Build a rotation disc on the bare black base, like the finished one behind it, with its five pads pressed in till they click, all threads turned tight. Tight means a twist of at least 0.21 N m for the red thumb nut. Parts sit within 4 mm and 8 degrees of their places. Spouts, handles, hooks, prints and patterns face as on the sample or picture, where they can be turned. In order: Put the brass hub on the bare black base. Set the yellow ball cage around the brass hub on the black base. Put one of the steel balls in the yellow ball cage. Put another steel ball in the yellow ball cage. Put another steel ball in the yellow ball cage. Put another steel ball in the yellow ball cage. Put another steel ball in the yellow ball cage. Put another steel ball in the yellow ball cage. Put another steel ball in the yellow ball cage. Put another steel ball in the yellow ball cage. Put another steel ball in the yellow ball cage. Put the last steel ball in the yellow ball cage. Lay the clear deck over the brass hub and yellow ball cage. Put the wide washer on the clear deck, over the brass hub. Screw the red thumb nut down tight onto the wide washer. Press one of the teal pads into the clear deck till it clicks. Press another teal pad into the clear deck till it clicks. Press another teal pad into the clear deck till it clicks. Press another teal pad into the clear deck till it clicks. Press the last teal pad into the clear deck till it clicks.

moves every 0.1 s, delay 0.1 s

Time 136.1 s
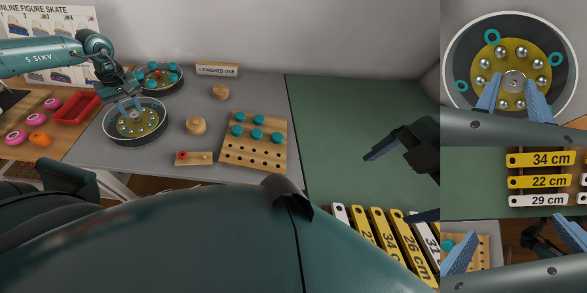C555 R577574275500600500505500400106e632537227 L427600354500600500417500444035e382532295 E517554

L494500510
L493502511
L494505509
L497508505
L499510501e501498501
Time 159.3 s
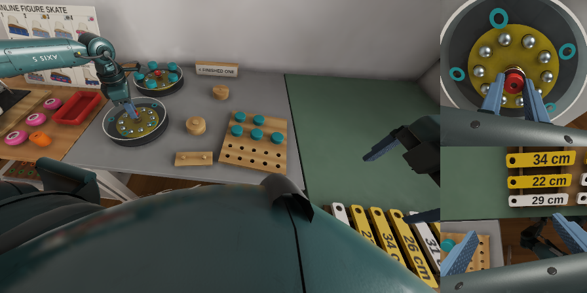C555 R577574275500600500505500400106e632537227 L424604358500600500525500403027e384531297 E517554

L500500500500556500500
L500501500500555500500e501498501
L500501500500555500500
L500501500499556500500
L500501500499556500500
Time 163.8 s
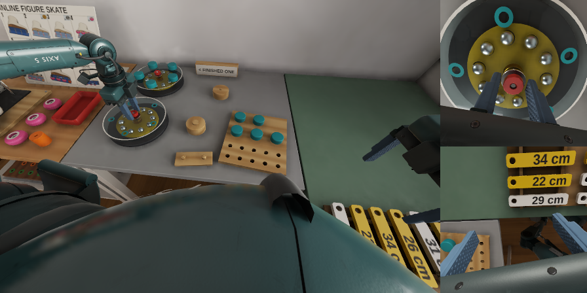C555 R577574275500600500505500400106e632537227 L424604358499600500508500600037e384532298 E517554

L500500500500445500500e501498501
L500500500500444500500
L500499500501445500500
L500500500500444500500
L500500500500444500500e501499501
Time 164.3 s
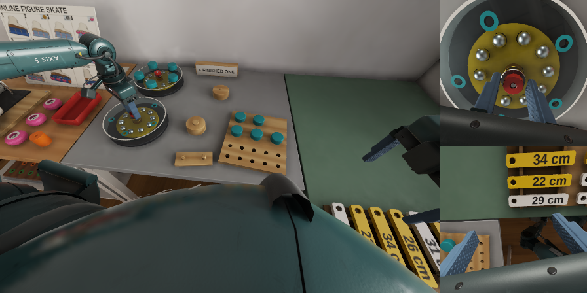C555 R577574275500600500505500400106e632537227 L424604358500600499425500567037e384532298 E517554

L500500500500445501500
L500500500500445501500
L500500500500445500500
L500500500501444500500e499498498
L500500500501444500500
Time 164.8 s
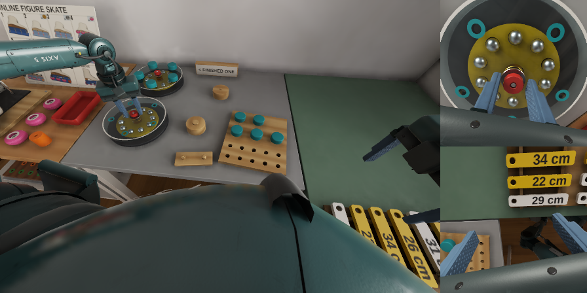C555 R577574275500600500505500400106e632537227 L424604358500600499408500460037e384532298 E517554

L501500500500444500500
L500500500499444500500
L500500500500444501500
L500500500500445501500e500496499
L500500500500445500500
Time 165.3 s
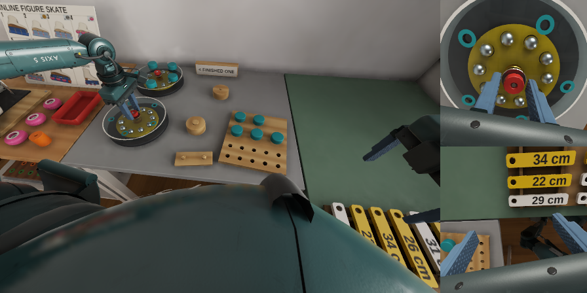C555 R577574275500600500505500400106e632537227 L424604358500600500489500401037e384532297 E517554

L500499500500444500500
L500500500500448500500
L500500500500468500500
L500500500500489500500
hold
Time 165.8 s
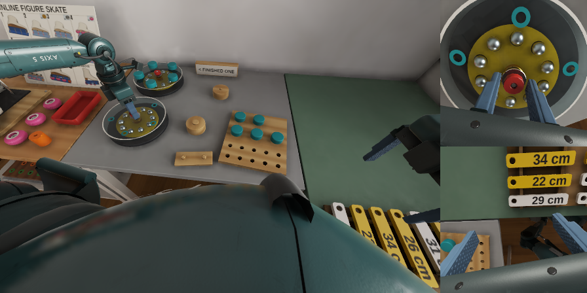C555 R577574275500600500505500400106e632537227 L424604358500600500564500423037e384531297 E517554

L500500500500500500463
hold
hold
hold
L500500500500504500500
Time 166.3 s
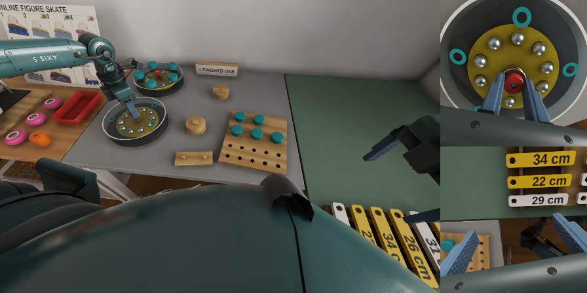C555 R577574275500600500505500400106e632537227 L424604358500600500564500423027e384531297 E517554

L500500500500523500500
L500501500500544500500e500499500
L500501500500554500500
L500501500500555500500
L500501500500555500500
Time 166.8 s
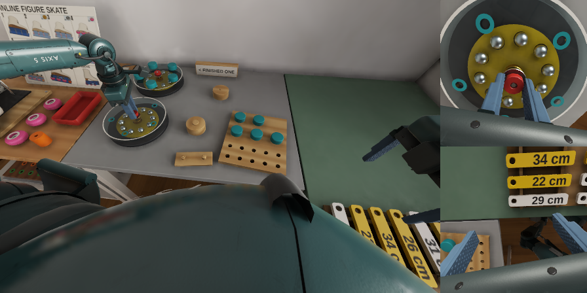C555 R577574275500600500505500400106e632537227 L424604358500600500504500400026e384532297 E517554

L500501500500555500500e500497499
L500501500500556500500
L500501500500555499500
L500501500499555499500
L500501500499555500500
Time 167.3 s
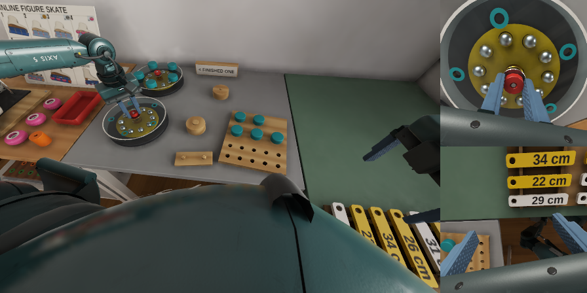C555 R577574275500600500505500400106e632537227 L424604358500600500417500445026e384531297 E517554

L500501500500556500500
L500501500500556500500e501498501
L500501500500555500500
L500501500500555499500
L500501500499556499500
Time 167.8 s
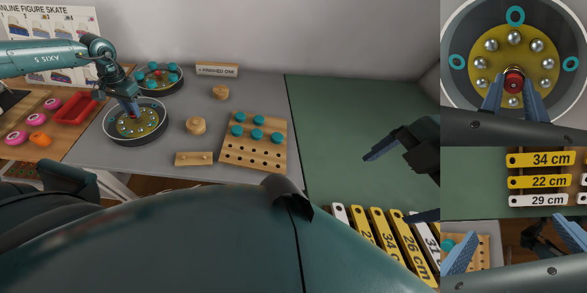C555 R577574275500600500505500400106e632537227 L424604358499600500406500534026e384531298 E517554

L500501500499556500500
L500501500499556500500e501499501
L500501500499556499500
L500501500499555499500
L500501500499555500500
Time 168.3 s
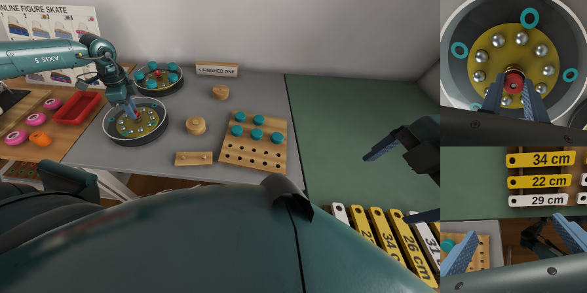C555 R577574275500600500505500400106e632537227 L424604358499600500482500598026e384532298 E517554

L500501500499555500500e501498501
L500501500499556500500
L500501500499556500500
L500501500499555500500
L500501500499555500500
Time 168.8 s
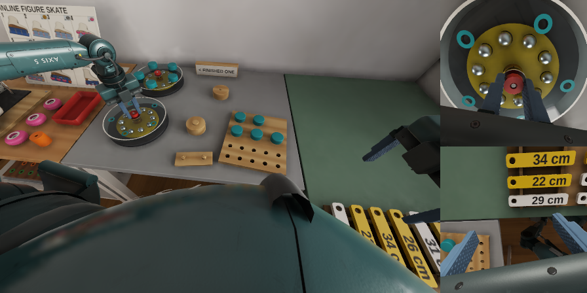C555 R577574275500600500505500400106e632537227 L424604358500600501582500557026e383532297 E517554

L500501500499556500500e502498502
L500501500499556500500
L500501500500552500500
L500501500500533500500
hold
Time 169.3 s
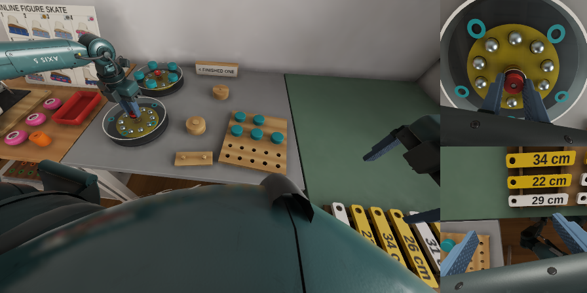C555 R577574275500600500505500400106e632537227 L424604358500600500595500470026e383532297 E517554

hold
L500501500500500500500
L500501500500500500510
hold
hold
hold
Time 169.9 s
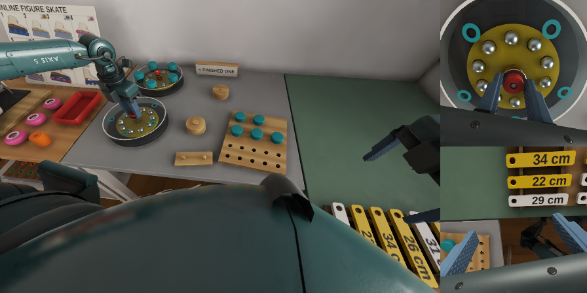C555 R577574275500600500505500400106e632537227 L424604358500600500592500460032e383532297 E517554

L500500500500496500500
L500500500500477500500
L500500500500456501500
L499500500500447501500e501498501
L500500500500445500500
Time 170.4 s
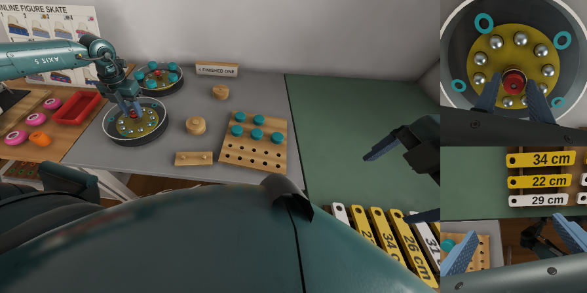C555 R577574275500600500505500400106e632537227 L424605358499600500600501493036e383533297 E517554

L500499500501445500500
L500500500501444500500
L500500500500444500500e501498501
L500500500500445500500
L500500500500445500500
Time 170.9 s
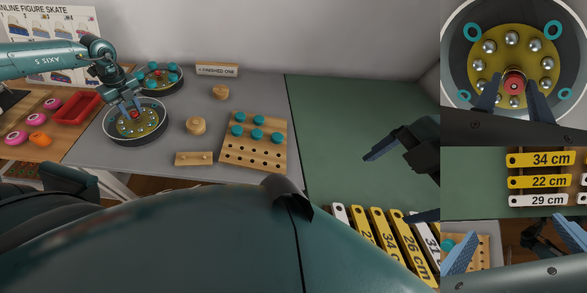C555 R577574275500600500505500400106e632537227 L424605358499600500557501582036e384532298 E517554

L500500500500444500500
L500500500500444501500e500497499
L500500500500445501500
L500499500501445500500
L500500500501445500500
